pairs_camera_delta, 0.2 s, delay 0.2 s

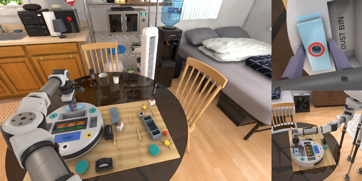R -386 99 787, 0 79 61, 20 60 -77, 47. Base. Camera 655, 0 -79 -61

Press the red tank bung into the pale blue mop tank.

position x=+21 y=-26 z=-26 grip=-11 | base forward=+0 left=+0 turn_left=+0.0
